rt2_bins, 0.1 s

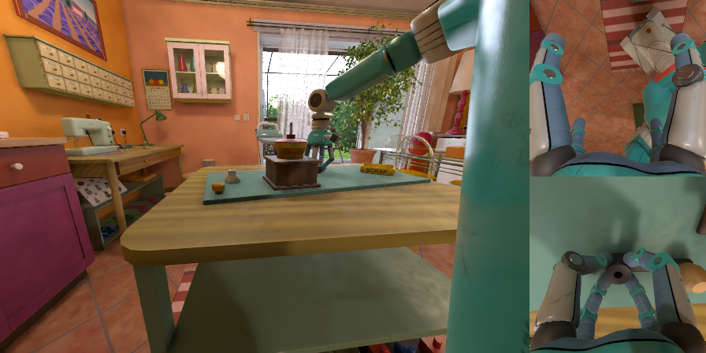R 442 -620 809, 0 0 -100, 98 20 0, 20, tips 0 -17 122, 17 0 122, 0 17 122, -16 0 123. L 411 84 1206, 0 0 -100, 0 -100 0, 126, tips 0 73 123, 73 0 123, 0 -73 123, -73 0 123. Base. Head -45 14. Camera 145 -66 926, 69 -69 -24, -71 -71 0

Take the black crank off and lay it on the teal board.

0 128 128 128 128 128 128 240 128 122 130 136 128 131 128 136 131 119 128 131 128 128 128 128 128 128 0 128 128 128 128 128 128 128 128 128 128 128 128 128 128 128 128 128
